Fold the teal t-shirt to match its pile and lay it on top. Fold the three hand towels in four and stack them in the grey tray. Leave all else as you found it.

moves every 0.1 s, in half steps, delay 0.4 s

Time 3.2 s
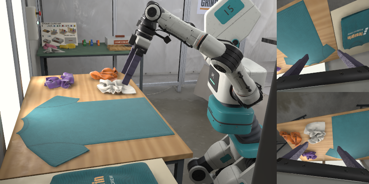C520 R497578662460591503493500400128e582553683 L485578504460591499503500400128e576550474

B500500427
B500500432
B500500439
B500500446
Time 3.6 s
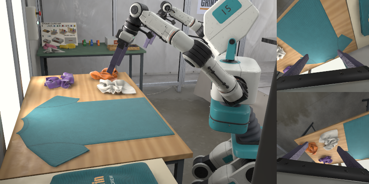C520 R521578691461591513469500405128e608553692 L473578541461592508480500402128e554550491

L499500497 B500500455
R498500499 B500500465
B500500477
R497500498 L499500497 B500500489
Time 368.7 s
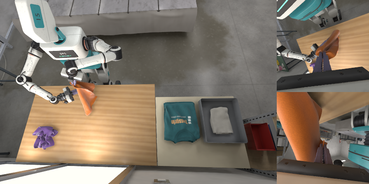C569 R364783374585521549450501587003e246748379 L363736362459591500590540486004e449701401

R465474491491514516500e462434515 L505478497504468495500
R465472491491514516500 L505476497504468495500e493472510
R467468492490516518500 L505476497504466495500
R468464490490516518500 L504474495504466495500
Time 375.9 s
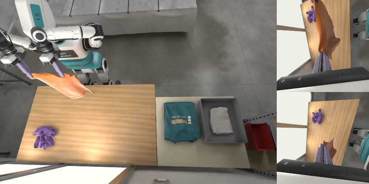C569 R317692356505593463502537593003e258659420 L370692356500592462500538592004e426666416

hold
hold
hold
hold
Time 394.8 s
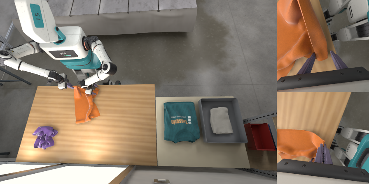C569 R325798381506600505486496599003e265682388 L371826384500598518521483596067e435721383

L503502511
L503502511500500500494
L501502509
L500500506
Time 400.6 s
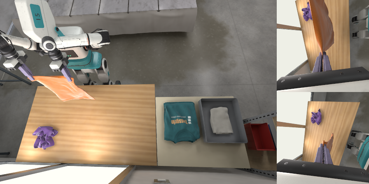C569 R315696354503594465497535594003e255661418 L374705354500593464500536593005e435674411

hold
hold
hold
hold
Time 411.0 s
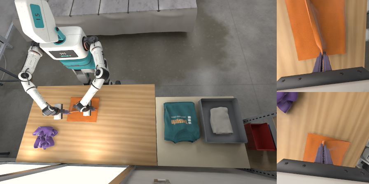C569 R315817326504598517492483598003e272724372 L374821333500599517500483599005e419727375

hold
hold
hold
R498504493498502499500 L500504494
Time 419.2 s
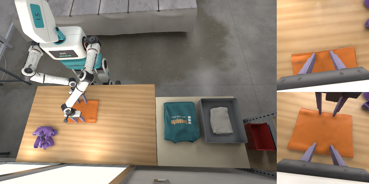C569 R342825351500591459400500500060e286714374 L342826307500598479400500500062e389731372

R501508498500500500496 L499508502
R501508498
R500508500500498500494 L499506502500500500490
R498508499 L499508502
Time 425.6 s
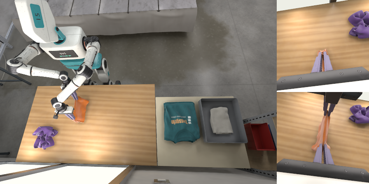C569 R339792351500590457400500500008e274692381 L339793307500597475400500500009e394710374

R492432499497502501500 L492434499496500499500
R492446499e487472521 L494446500
R496462501e491480516 L496460501
R498480499500500500500 L498480499
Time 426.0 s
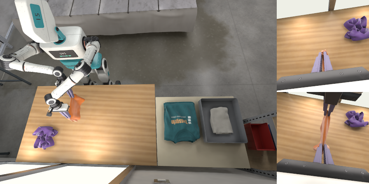C569 R338777351500590456400500500008e268686385 L338777307500596472400500500009e393703376

hold
hold
hold
hold
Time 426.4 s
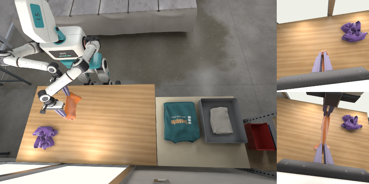C569 R336766351499590456400500501008e266682388 L336766307500596471400500500009e392699377

R500500500 L500502500498502499500
hold
hold
hold
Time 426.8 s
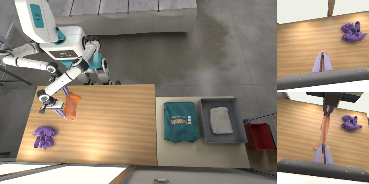C569 R336766351499590456400500501008e266682388 L336766307500596471400500500009e392699377

hold
hold
hold
hold
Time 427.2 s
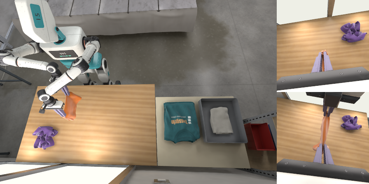C569 R336766351499590456400500501008e266682388 L336766307500596471400501501009e392699377

hold
hold
hold
hold
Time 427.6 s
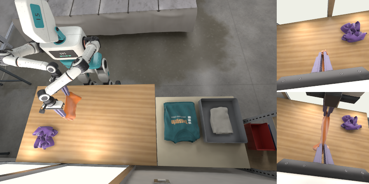C569 R336766351499590456400500501008e266682388 L336766307500596471400501501009e392699377

hold
hold
hold
hold
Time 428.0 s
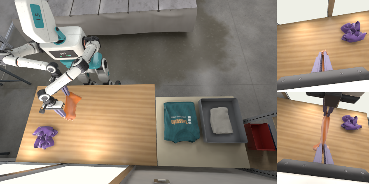C569 R336766351499590456400500501008e266682388 L336766307500596471400501501009e392699377

B496500500
B485500500
B469500500
B457500500
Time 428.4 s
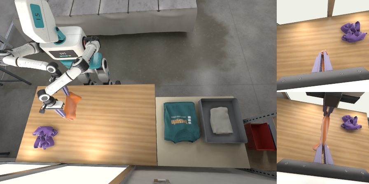C569 R336766351499590456400500501008e266682388 L336766307500596471400501501009e392699377

L498494506497500501500 B452500500
B457500500
B469500500
B487500500
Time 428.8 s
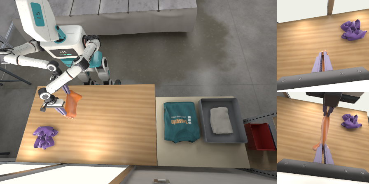C569 R336766357499590456400500501008e266682395 L337767313500596471400501501009e392699384

L502504494 B499500503
B503500508
B501500516
B500500523
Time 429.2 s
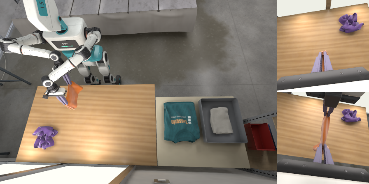C569 R336765376499589455400500501008e266682413 L336766333500595470400500501009e392699402

L501498503 B500500529
R503500499 B500500536
B499500542
L502498501500498500500 B499500548
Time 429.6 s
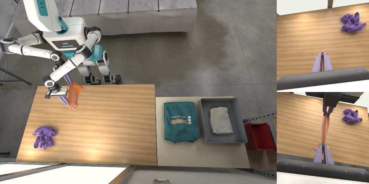C569 R340766376501590456400500497008e269682410 L342766333501596471400500497009e396699405

B500500553
R500500500500498500500 B500500558
L503502499 B500500563
R501500503 L502500501500498500500 B500500568
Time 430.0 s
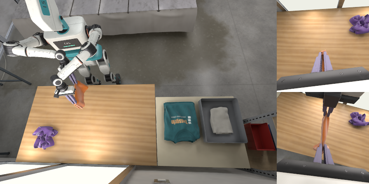C569 R353766377506590456401500486008e279682403 L360766334504596471401500486009e406699414

B500500571
B500500574
B500500577
B500500580
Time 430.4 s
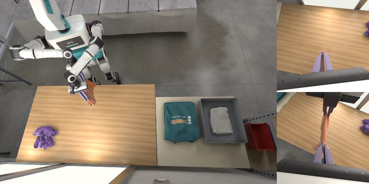C569 R373766383514590458405500467008e297682394 L388766342510596472405500468009e419699429

B500500582
L501500503 B500500583
B500500583
B500500582
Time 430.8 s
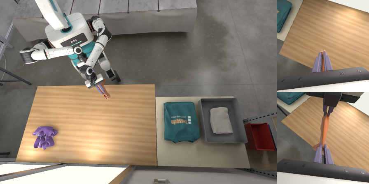C569 R396766394523590462415500447008e320682387 L420766358516596475416500446009e430699450

B500500582
B500500581
B500500580
B500500577
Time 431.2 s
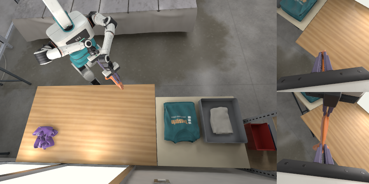C569 R415766410531590469430500429007e339682386 L446766380521596479430500429009e436699469

B500500574
B500500571
L501500498 B500500567
B500500563
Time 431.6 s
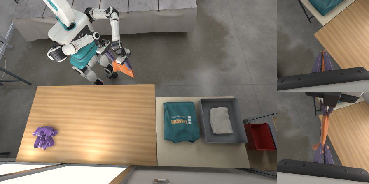C569 R433766436539590478452500412007e370682392 L472766415526596486452500412009e436699501

B500500558
B500500553
B500500548
B500500542
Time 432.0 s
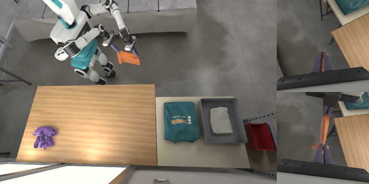C569 R442766458542590487472500404007e388682402 L484766446528596492472500404009e431699521

L499498497 B500500535
B500500529
R499500497 B500500522
B500500516
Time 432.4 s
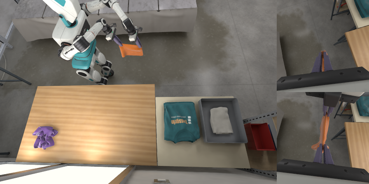C569 R445766473544590493486500401007e398682409 L488766468529596496486500401009e426699533

R501498498 L501500498 B500500509
hold
hold
hold
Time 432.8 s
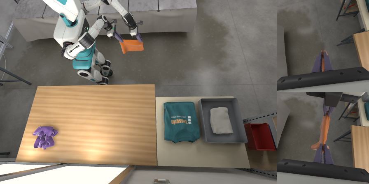C569 R445766484544590498496500400007e406682415 L489766483529596499496500400009e421699542

hold
hold
hold
hold
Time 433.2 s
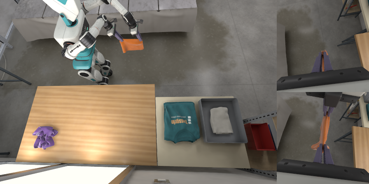C569 R446766485544590498497500400007e406682415 L489766484529596499497500400009e421699542

hold
hold
hold
hold
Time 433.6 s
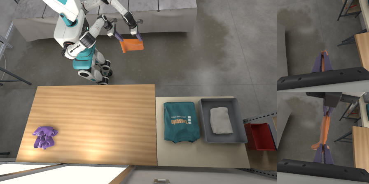C569 R446766485544590498497500400007e406682415 L489766484529596499497500400009e421699542

B503500500
B507500500
B512500500
B516500501
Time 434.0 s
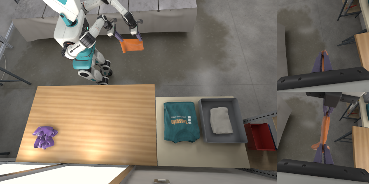C569 R446766485544590498497500400007e406682415 L489766484529596499497500400009e421699542

B520500501
B524500501
B528500501
B532500501
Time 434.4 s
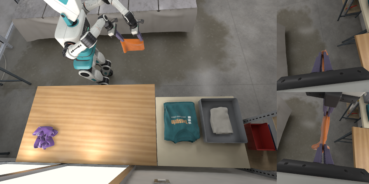C569 R448766485544590498497500400007e409682415 L492766484530596499497500400009e424699542

B536500501
B540500501
B543500501
B546500501
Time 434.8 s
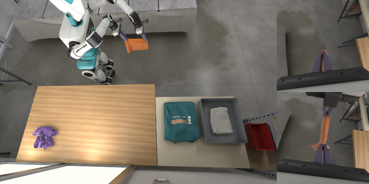C569 R460766485544590498497500400007e423682415 L504766484530596499497500400009e437699542

B549500501
B552500502
B555500502
B559500502
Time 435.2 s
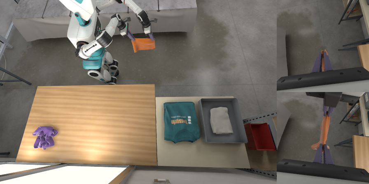C569 R476766485544590499497500400007e437682415 L519766484529596499497500400009e451699542

B561500502
B563500502
L500500500 B565500502
B567500502
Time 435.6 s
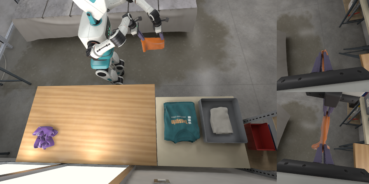C569 R502766485544590499498500400007e467682415 L546766484530596500498500400009e480699541

B569500502
B571500502
B572500502
B573501502
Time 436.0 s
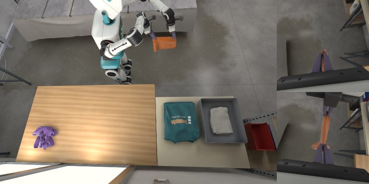C569 R530766485544590499498500400007e496682415 L574766485529596500499500400009e508699541

B573501502
B574500502
B574500502
B574500502
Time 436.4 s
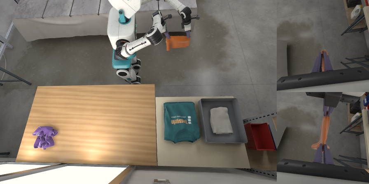C569 R562766486544590499499500400007e529682415 L606766485529596500499500400009e540699542

B574500502
B574500503
B574500503
B573500502
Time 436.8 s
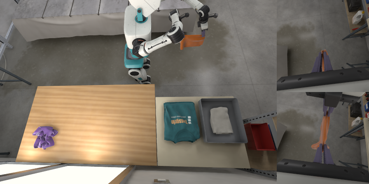C569 R595766486544590500500500400007e562682416 L638766486529596500500500400009e572699542

B571500502
B569500502
B568500502
B566500502
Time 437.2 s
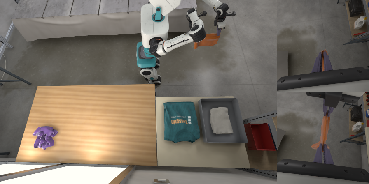C569 R628766487544590500500500400007e595682416 L671766488529596500501500400009e605699543

B564500502
B562500502
B560501502
B557501501
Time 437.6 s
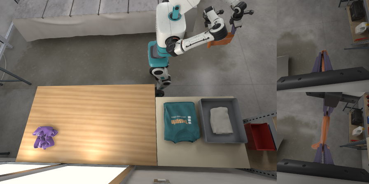C569 R655766488544590500501500400007e618682417 L698766489529596500501500400009e627699544

B554500501
B551500502
B548500502
B545500501
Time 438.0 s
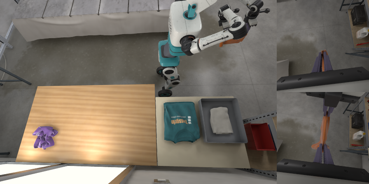C569 R686766490544590501502500400007e653682418 L729766490529596501502500400009e661699545

B542500501
B538500501
B534500501
B530500501
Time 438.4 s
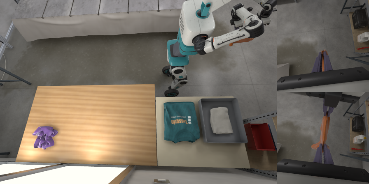C569 R708766491544590501502500400007e675682419 L751766492529596501502500400009e682699546

B526500501
B522500501
B518500501
B513500500
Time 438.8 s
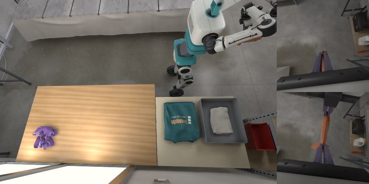C569 R724766491544590501502500400007e690682420 L768766493529596501503500400009e697699547

B509500500
B505500500
B502500499
B501500495
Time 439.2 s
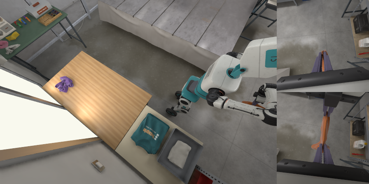C571 R757745302537590475444500417007e687661264 L793746278524596484444500417009e766679363

B501500489
B501500481
B502500474
L499500498 B503500468
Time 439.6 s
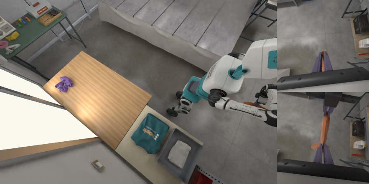C571 R758745300536590475444500417007e687661263 L794746276524596484444500417009e767679361

R499500498 L499500498 B503500462
B503500456
L497500499 B503500450
L497500499500502500500 B504499444
